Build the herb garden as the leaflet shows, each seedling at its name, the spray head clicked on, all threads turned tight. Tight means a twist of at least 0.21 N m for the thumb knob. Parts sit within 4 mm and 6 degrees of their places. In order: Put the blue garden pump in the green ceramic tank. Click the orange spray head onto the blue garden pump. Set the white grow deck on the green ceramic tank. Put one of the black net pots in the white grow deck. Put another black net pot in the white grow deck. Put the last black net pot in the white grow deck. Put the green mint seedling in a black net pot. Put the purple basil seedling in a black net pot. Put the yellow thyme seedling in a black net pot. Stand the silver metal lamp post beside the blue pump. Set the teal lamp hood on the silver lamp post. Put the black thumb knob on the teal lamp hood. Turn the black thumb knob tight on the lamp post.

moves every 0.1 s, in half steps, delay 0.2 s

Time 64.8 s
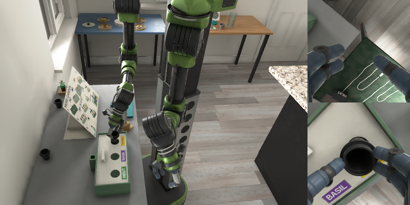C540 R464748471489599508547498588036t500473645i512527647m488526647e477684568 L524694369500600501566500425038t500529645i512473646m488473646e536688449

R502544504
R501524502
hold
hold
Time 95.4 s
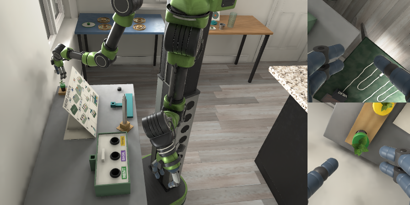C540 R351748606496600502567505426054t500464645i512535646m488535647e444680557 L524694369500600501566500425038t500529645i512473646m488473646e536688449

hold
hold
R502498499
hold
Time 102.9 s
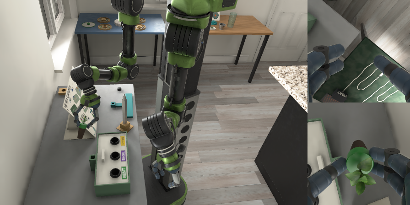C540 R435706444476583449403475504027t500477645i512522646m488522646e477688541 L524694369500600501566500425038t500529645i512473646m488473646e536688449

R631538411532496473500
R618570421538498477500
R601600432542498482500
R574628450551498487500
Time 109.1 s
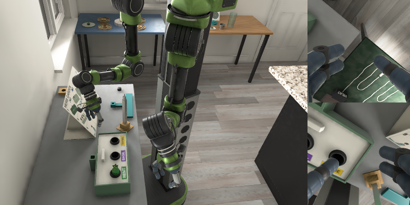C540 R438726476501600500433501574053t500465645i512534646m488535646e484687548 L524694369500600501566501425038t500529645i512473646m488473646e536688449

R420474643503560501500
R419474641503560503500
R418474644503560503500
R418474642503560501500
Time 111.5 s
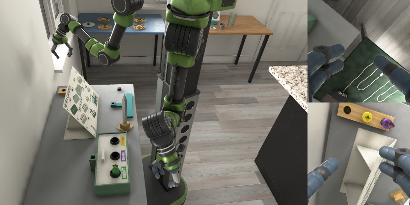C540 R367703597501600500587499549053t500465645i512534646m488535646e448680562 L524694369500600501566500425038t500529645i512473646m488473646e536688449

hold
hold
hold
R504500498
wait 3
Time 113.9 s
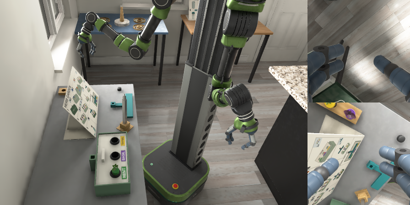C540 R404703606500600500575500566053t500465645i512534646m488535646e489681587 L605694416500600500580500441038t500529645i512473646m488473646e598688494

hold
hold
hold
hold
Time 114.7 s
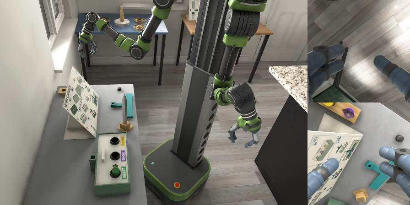C540 R405703606501600500574499567053t500465645i512534646m488535646e492681588 L608694417500600501581500441038t500529645i512473646m488473646e602688497

R490512507498500510500
R479526518496500515500
R463554529495500509500
R449576533498500494500
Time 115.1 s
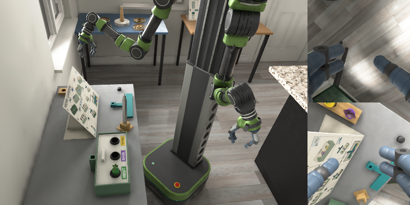C540 R403705607497600500574503567053t500465645i512534646m488535646e493681589 L607694417500600501581500441038t500529645i512473646m488473646e602688497

R443598529495500489500
R443608520492500491500
R456618504497502497500
R469616489505502502500
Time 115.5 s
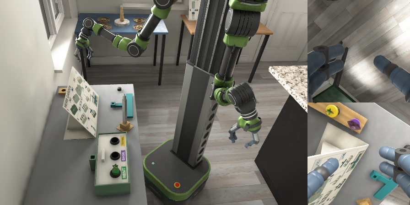C540 R395718611500600497574502567053t500465645i512534646m488535646e487678591 L608694417500600501581500441038t500529645i512473646m488473646e602688497

R487602484511500504500
R499576487511500504500
R504544494
hold
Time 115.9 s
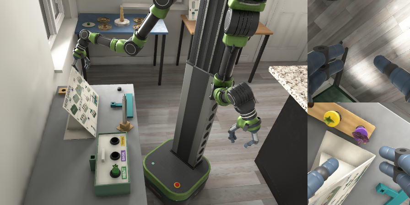C540 R390737610501600498575500567053t500465645i512534646m488535646e483676592 L607694417500600501581500441038t500529645i512473646m488473646e602688497

hold
hold
L503500501
R502498499
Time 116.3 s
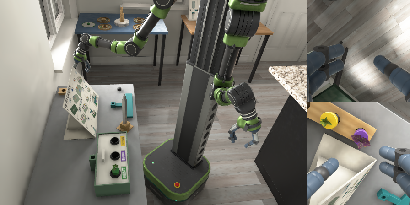C540 R390741610500600501575500566053t500465645i512534646m488535646e484676591 L607694417500600501581500441038t500529645i512473646m488473646e602688497

R502502499 L504504500
R502516499e498516501 L504518500e500518500
R503534501e498534501 L504536500e500536500
R503552501e498550501 L503554501e501550502
R503558501e498552501 L502560499e502554504
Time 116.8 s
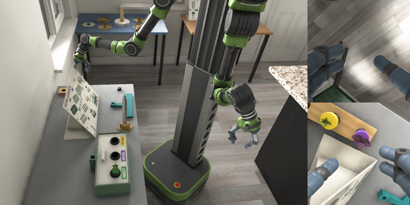C540 R390742610500600501575500566053t500465645i512534646m488535646e483677591 L608696417500600501581500441038t500529645i512473646m488473646e602688498

R502554499e498552501 L502556499e501552502
R502540499e500552500 L503542501e499552494
L503524501
R503506501
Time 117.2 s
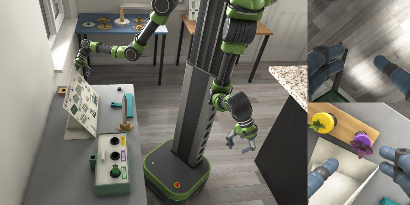C540 R390752610500600500575500566053t500465645i512534646m488535646e483685591 L607706417500600501581500441038t500529645i512473646m488473646e602696498

hold
hold
hold
R503504501t500501500m500499500
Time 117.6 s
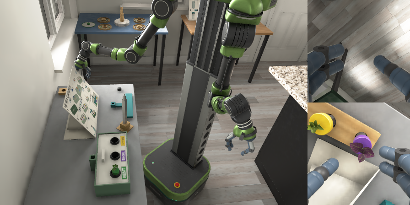C540 R390754610500600501575500566053t500465645i512534646m488535646e484690591 L607707417500600501581500441038t500529645i512473646m488473646e602701497

R506528504t500505500i500496500m500495500
R509554507
R511570506t500505500i500495500m500495500
R508568503498500501500t500505500i500496500m500495500
R505552502t500505500i500496500m500495500
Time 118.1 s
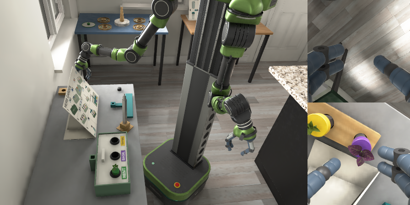C540 R390758611500600500575500566047t500468645i512532646m488531646e483689591 L607708417500600501581500441038t500529645i512473646m488473646e602701497

R503536501t500505500i500496500m500495500
R503518501500500500500t500505500i500496500m500495500
Rt500504500i500496500m500495500
Rt500505500i500496500m500495500 L504500500
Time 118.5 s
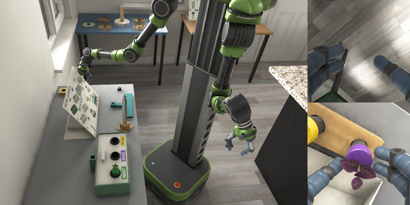C540 R391769611500600500575500566034t500474645i512527646m488525646e481688593 L607707417500600501581500441038t500529645i512473646m488473646e602701497

Rt500499500i500496500m500501500
R501498502t500501500i500501500m500499500
R499498503t500505499i500498500m500496499
R498498505t500510497i500495499m500493498
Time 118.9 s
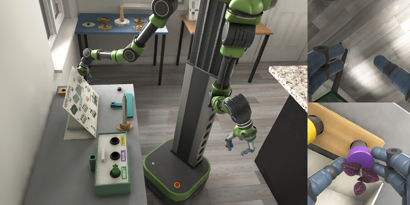C540 R391769611500600500575500566030t500476646i512524646m488523647e481688593 L608707417500600501581500441038t500529645i512473646m488473646e602701498

R498498505t500508497
R500494504t500508497i500494498m500493498
R501492502t500507498i500493498m500492498
hold
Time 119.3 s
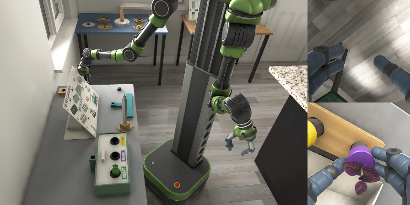C540 R390769612500600500575500566028t500478645i512524647m488523647e480687593 L608707417500600501581500441038t500529645i512473646m488473646e602701498

hold
Rt500508498
hold
Ri500493498
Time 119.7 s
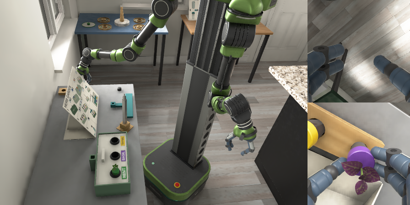C540 R390769612500600500575500566028t500478645i512524646m488522646e480687593 L608707417500600501581500441038t500529645i512473646m488473646e602701498

Rt500509497m500492498
R502486499
R503468501i500492498
R513436505501498502500m500491498
R533402512499496503500
R560382507498488505500
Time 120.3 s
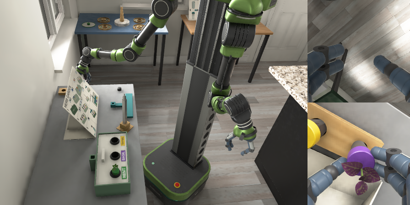C540 R390766612500600500575500566027t500478645i512524646m488522647e481688593 L607707417500600501581500441038t500529645i512473646m488473646e602701498

R586380493496480506500t500510497m500491497
R600398459500470504500
R597422421503462503500
R585446385508458499500
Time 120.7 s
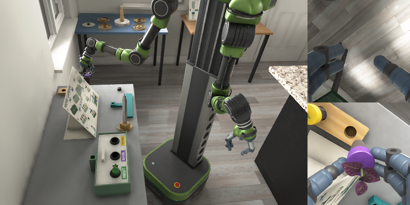C540 R400747612496600499569503572027t500478645i512523646m488522647e491693591 L608707417500600501581500441038t500529645i512473646m488473646e602701498

R574464364507462497500
R566478354507472495500
R560488350504484494500
R556494347503490492500
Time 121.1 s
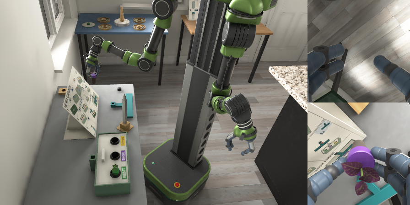C540 R413738594496600502552500585027t500478645i512523646m488522646e504698583 L608708417500600501581500441038t500529645i512473646m488473646e602701497

R556498347501492493500
R554498348500492496500
R555498350499490498500
R555498350497486499500
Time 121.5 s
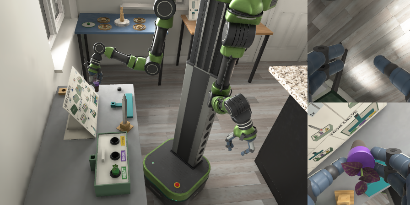C540 R423737568500600505546496589027t500478645i512523646m488522646e514700576 L608708417500600501581500441038t500529645i512473646m488473646e602701497

R556496352497484499500
R558496351497484499500
R556496352498484501500
R557496349496482502500
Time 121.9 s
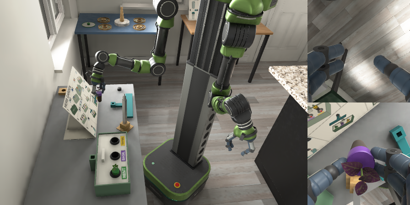C540 R432737542500600505539495592027t500478645i512523646m488522646e520701574 L608708417500600501581500441038t500529645i512473646m488473646e602701498

R557494349496482500500
R555494350496480500500
R556494352496480500500
R556496352496480500500
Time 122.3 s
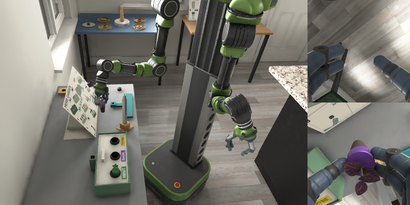C540 R441736517499600504530496595027t500478645i512523646m488522646e520701573 L608708417500600501581500441038t500529645i512473646m488473646e602701498

R557494349496480500500
R557494349496480500500
R557494349495480498500
R556496352495480498500
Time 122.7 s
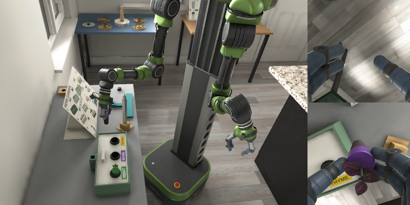C540 R450735491499600503518497598027t500478645i512523646m488522646e515700567 L608708417500600501581500441038t500529645i512473646m488473646e602701498

R556498352497480497500
R556502352497480499500
R556508352497480499500
R546518375496482500500
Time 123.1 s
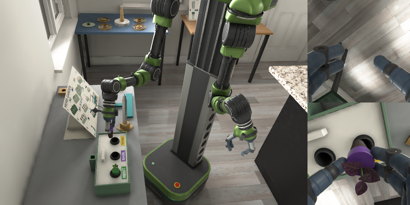C540 R460735466500600502507498600027t500478645i512523646m488522646e510697554 L608708417500600501581500441038t500529645i512473646m488473646e602701498

R532530417
R514530461497494499500
R503520488
hold
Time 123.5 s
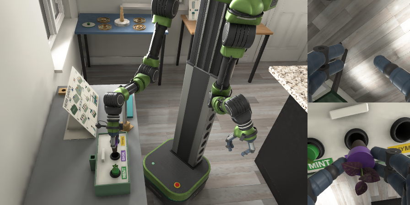C540 R467739446500600501498499600027t500478645i512523646m488522646e507692540 L608708417500600501581500441038t500529645i512473646m488473646e602701498

hold
R499498503498500501500i500491497
hold
hold
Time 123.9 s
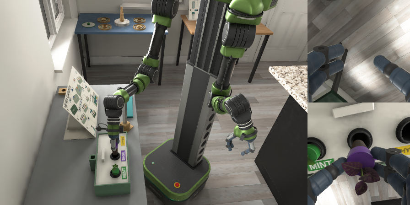C540 R467741445500600501497499600027t500478645i512523646m488522646e506691539 L608708417500600501581500441038t500529645i512473646m488473646e602701498

hold
hold
R500498504
hold
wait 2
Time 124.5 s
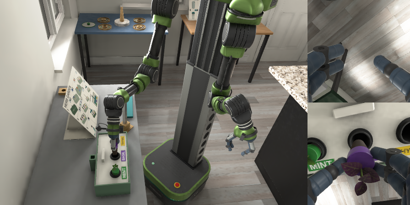C540 R467741445500600500497500600027t500478645i512523646m488522646e506692539 L608708417500600501581500441038t500529645i512473646m488473646e602701498

R500520504
R500544504
R500570504
R499580503
R499570503
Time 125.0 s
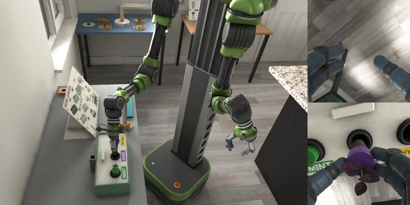C540 R467744445500600500497500600027t500478645i512523646m488522646e506692540 L608708417500600501581500441038t500529645i512473646m488473646e602701498

R500552504
R502528504
hold
hold
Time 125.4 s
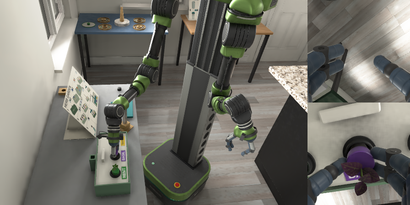C540 R467756445500600500497500600027t500478645i512523646m488522646e506692539 L608708417500600501581500441038t500529645i512473646m488473646e602701498

hold
Rt500507498i500493498m500493498
Rt500502499i500498499m500498499
Rt500499500i500501500m500501500
R499496503t500498500i500502500m500502500
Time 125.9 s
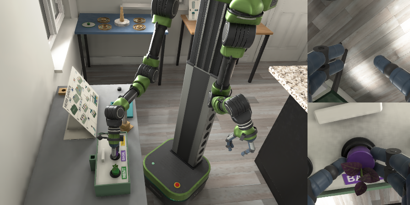C540 R467757446500600500497500600027t500478645i512523646m488522646e506692540 L608708417500600501581500441038t500529645i512473646m488473646e602701498

Rt500497500i500503500m500503500
Rt500496500i500504500m500504500
R501498502t500489500i500510500m500511500
Ri500508500
hold
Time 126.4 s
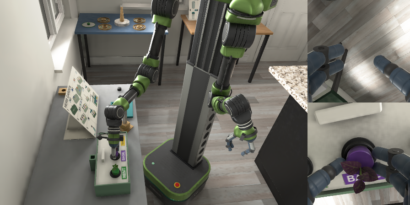C540 R467757446500600500497500600035t500474645i512527646m488525646e506692540 L608708417500600501581500441038t500529645i512473646m488473646e602701498

hold
hold
R501494502
R501486502
R501460502
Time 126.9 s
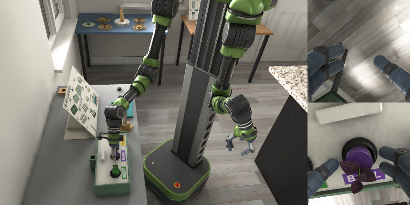C540 R467757445500600500497500600053t500465645i512534646m488535647e506692539 L608708417500600501581500441038t500529645i512473646m488473646e602701498

R499434507499502498500
R487412536501508497500
R474404570501518497500
R460418609501528497500
